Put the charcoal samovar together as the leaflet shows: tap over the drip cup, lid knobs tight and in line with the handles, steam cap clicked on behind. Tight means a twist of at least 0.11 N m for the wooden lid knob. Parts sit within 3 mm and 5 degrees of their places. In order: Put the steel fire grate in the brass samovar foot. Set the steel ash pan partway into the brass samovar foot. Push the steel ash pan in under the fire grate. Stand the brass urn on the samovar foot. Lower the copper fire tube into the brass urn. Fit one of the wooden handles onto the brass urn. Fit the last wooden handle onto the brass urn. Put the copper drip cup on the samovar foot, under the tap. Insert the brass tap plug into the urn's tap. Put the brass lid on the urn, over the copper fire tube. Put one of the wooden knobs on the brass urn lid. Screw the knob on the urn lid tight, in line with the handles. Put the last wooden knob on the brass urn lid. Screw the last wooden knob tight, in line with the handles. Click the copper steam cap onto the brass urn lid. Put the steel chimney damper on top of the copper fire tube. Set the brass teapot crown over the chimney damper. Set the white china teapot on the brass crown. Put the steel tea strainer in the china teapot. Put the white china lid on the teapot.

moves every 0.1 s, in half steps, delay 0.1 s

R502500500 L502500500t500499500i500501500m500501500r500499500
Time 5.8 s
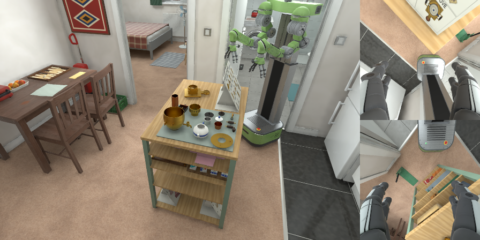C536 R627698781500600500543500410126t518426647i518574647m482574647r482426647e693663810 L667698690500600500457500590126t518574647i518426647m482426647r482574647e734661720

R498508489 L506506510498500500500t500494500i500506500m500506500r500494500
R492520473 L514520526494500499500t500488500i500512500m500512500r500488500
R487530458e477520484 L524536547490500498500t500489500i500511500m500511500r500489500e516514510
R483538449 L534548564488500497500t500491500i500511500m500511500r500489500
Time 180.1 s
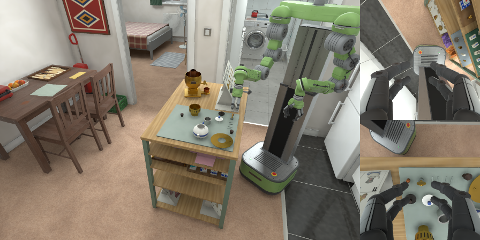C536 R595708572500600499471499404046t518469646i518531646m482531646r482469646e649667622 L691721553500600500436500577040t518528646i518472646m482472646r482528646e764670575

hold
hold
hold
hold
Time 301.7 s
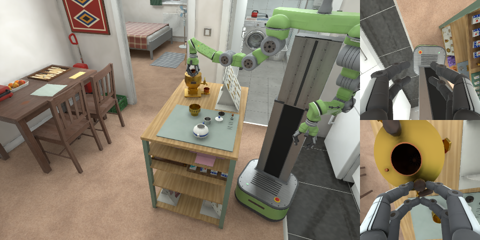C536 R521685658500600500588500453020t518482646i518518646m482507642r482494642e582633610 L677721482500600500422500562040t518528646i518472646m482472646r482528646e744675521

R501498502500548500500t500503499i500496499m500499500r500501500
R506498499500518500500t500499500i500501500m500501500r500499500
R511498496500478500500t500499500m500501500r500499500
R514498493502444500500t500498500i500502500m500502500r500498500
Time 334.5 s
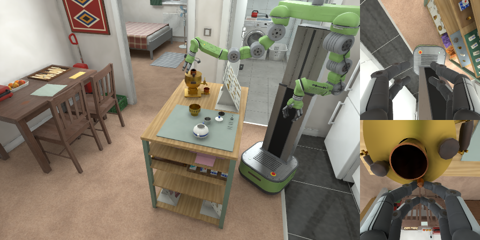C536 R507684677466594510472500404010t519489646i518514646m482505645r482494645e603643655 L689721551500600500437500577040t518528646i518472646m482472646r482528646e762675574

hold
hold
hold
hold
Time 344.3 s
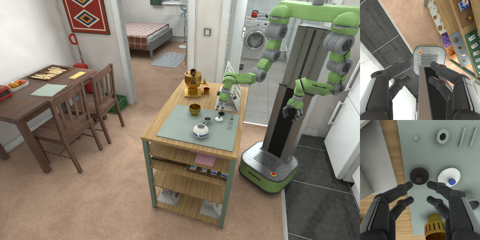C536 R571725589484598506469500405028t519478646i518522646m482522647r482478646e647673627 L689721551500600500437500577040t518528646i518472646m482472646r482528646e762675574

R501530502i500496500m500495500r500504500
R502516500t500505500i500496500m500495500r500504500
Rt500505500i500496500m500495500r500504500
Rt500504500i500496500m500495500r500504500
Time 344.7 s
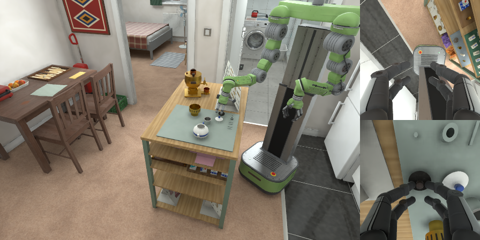C536 R571731590483598506469500405017t519484646i518518646m482516647r482482646e647675627 L689721551500600500437500577040t518528646i518472646m482472646r482528646e762675574

Rt500499500i500496500m500495500r500504500
Ri500499500m500495500r500505500
Rt500499500i500501500m500494500
R504500501m500494500r500505500
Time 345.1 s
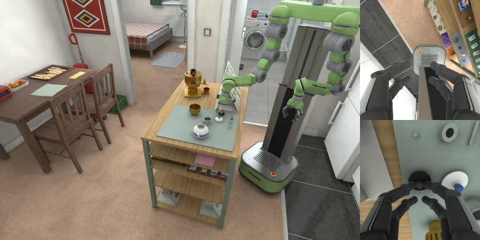C536 R571731589483598506469500405015t519484647i518515647m482510647r482488646e647675627 L689721551500600500437500577040t518528646i518472646m482472646r482528646e762675574

Rm500494500r500505500
Rr500505500
Rr500505500
Rt500504499i500494498m500494497r500505498
Rt500510497i500487496m500486493r500512494
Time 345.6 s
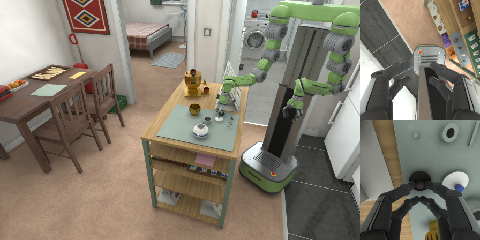C536 R571731590483598506469500405016t519485647i518516647m482506648r482492647e647675628 L689721551500600500437500577040t518528646i518472646m482472646r482528646e762675574

Rt500514494i500480491m500479488r500519489
R502494500t500513494m500479488
R497478503t500513494i500481492r500519490
R487458511500502498500
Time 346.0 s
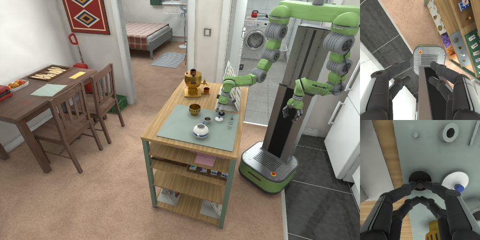C536 R571731590483598506469500405010t519488646i518514646m482504646r482494646e647675628 L689721551500600500437500577040t518528646i518472646m482472646r482528646e762675574

R464440528503502497500
R446432545505504495500
R434432560506504493500e436458493 Le493504496
R432436568506504493500
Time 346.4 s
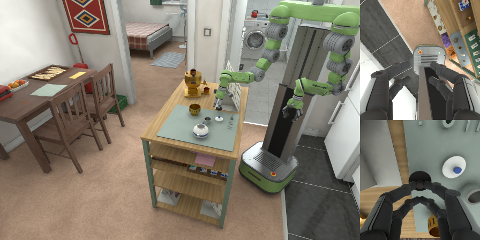C536 R564720595485599507468502405010t519488646i518514646m482504646r482494646e641671626 L689721551500600500437500577040t518528646i518472646m482472646r482528646e762675574

R437438575
R443438577502502499500
R450436581
R453434583
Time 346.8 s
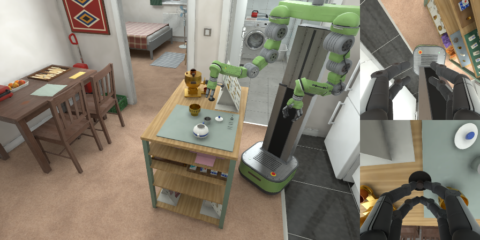C536 R551708610489599510466505406010t519488646i518514646m482504646r482494646e630663628 L689721551500600500437500577040t518528646i518472646m482472646r482528646e762675574

R459434587
R460434589500500502500
R462432590500498502500
R464432590500498502500
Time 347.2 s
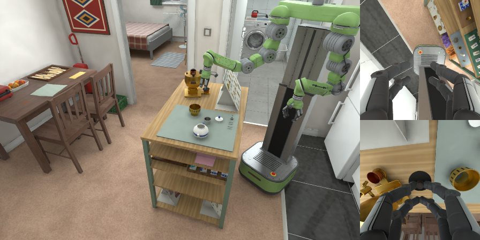C536 R540693630489599509466505406010t519488646i518514646m482504646r482494646e620654635 L689721551500600500437500577040t518528646i518472646m482472646r482528646e762675574

R466434591500498502500
R466436593497498503500
R463438594
R463442596499498504500
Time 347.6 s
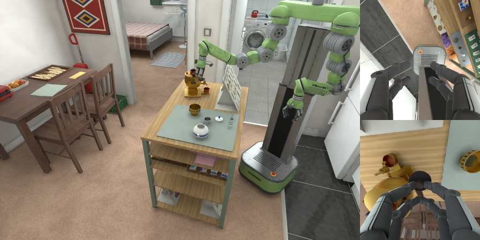C536 R533681647487599507467503406010t519488646i518514646m482504646r482494646e614648641 L689721551500600500437500577040t518528646i518472646m482472646r482528646e762675574

R463450596499498504500
R463462594499498504500
R466476582499500504500
R474490566499500504500
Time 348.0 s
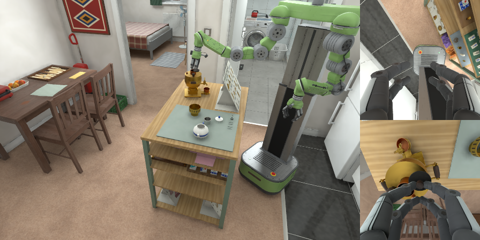C536 R523671669486599506469501405010t519488646i518514646m482504646r482494646e603636653 L689721551500600500437500577040t518528646i518472646m482472646r482528646e762675574

R483504543
R495514521501500504500
R501510506
hold
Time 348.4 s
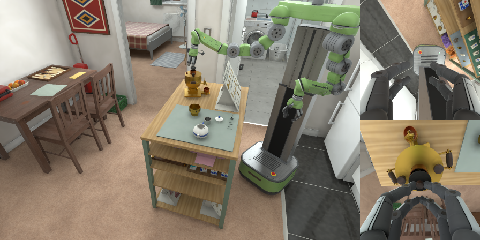C536 R519672677484599505469500405010t519488646i518514646m482504646r482494646e601636656 L689721551500600500437500577040t518528646i518472646m482472646r482528646e762675574

R504498499
hold
hold
hold
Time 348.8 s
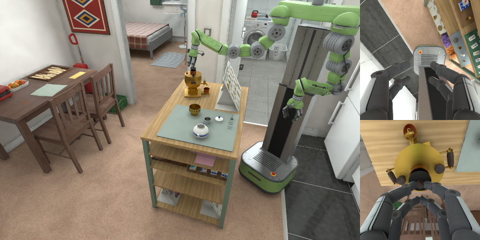C536 R519673677483598505469500405010t519488646i518514646m482504646r482494646e602636656 L689721551500600500437500577040t518528646i518472646m482472646r482528646e762675574

hold
hold
R507496498
hold
hold
R506498499
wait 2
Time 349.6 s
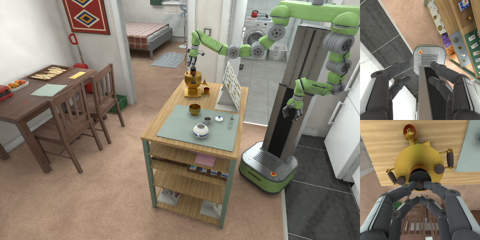C536 R519673677483598505469500405010t519488646i518514646m482504646r482494646e602636656 L689721551500600500437500577040t518528646i518472646m482472646r482528646e762675574

R506500501
R506504501
R506510499
R506514499
R506516499
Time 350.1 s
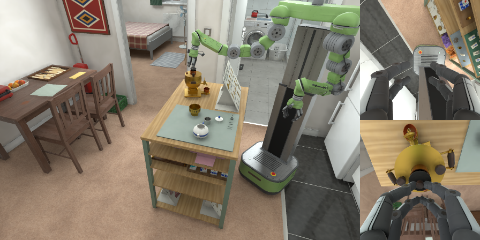C536 R520674677483598506469500405010t519488646i518514646m482504646r482494646e602638656 L689721551500600500437500577040t518528646i518472646m482472646r482528646e762675574

R504514499
R504508499
hold
hold
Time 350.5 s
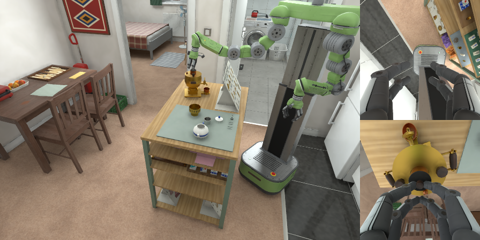C536 R520677677483598505469500405010t519488646i518514646m482504646r482494646e603639656 L689721551500600500437500577040t518528646i518472646m482472646r482528646e762675574

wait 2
Rt500506497i500490496m500489495r500510495
Rt499500500i500499500m500499500r500501500
Rt500499500i500501500m500501500r500499500
Rt500499500i500502500m500502500r500499500
Rt500498499i500502499m500502499r500498499
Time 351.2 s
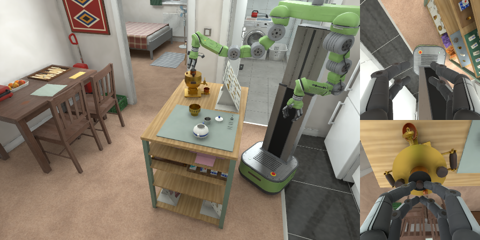C536 R520677677483598505469500405014t518486646i518515646m482506647r482492647e603639656 L689721551500600500437500577040t518528646i518472646m482472646r482528646e762675574

Rt500498500i500502500m500502500
Rt500492500i500508500m500512500r500489500
Rt500494501i500506501m500514500r500489501
Rt500497501i500503501
Rr500496500
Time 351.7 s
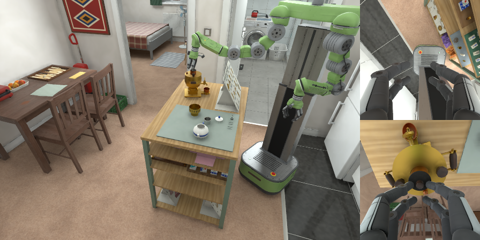C536 R520677677483598505469500405028t518478647i518522646m482517647r482482647e603639656 L689721551500600500437500577040t518528646i518472646m482472646r482528646e762675574

R504490499t500501500i500499500r500498500
R504476499
R513468499t500495500i500504500m500505500r500494500
R526476494t500489500i500510500m500510500r500489500e509490498 Le493506494
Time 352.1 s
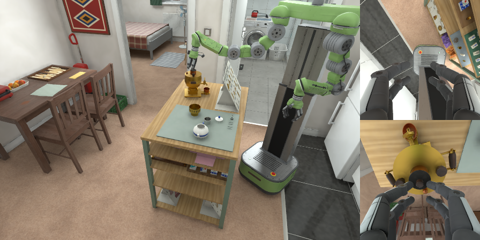C536 R520675677483598506469500405026t518479647i518521647m482521647r482480647e602638656 L689721551500600500437500577040t518528646i518472646m482472646r482528646e762675574

R550490489500500498500t500485500i500515500m500515500r500485500
R574498485499500498500t500484500i500517500m500517500r500483500
R591500481499500496500t500483500i500518500m500518500r500482500
R602502479t500483500i500518500m500519500r500482500
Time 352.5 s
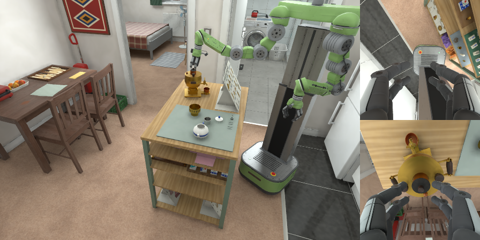C536 R528672675483598505469500405056t518463647i518535647m482535647r482465647e609640655 L689721551500600500437500577040t518528646i518472646m482472646r482528646e762675574

R597502480499502494500t500483500i500518500m500518500r500482500
R586502484498502493500t500489499e563500486 Le493506494
R569502488i500507499e552488490
R551504492e537488492 Le495500497
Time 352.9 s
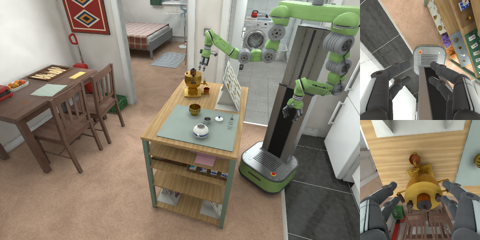C536 R547673671485599505468500405098t518443647i518557647m482557647r482443647e624644651 L689721551500600500437500577040t518528646i518472646m482472646r482528646e762675574

R532502495
hold
L502500500
hold
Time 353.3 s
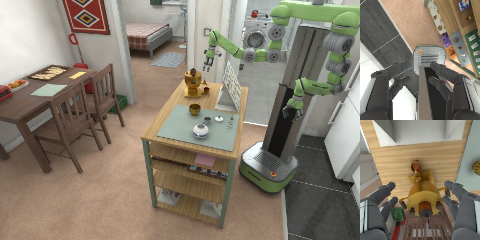C536 R554673670486599505468500405102t518441646i518559646m482558647r482441647e631643650 L689721551500600500437500577040t518528646i518472646m482472646r482528646e762675574

hold
hold
B501500501
R504498499 B507502508
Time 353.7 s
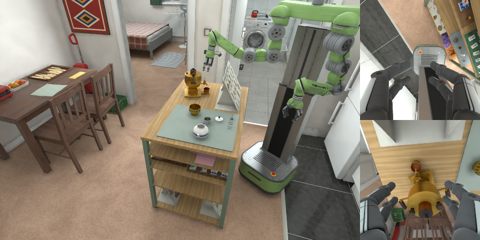C536 R553673670487599504468500405102t518441646i518559646m482558647r482441647e630643650 L689721551500600500437500577040t518528646i518472646m482472646r482528646e762675574

B518507522
B531512538
B542516552
B549519560
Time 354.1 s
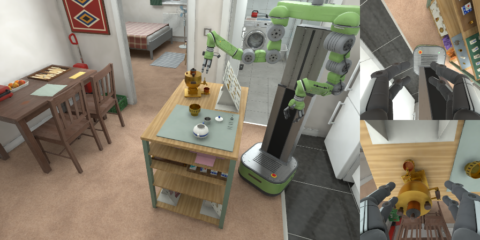C536 R548673657487599503473499404102t518441646i518559646m482558647r482441647e625643639 L690720546500600499432500574040t518528646i518472646m482472646r482528646e760675571

B552522564
B550522561
B545520555
B535515544
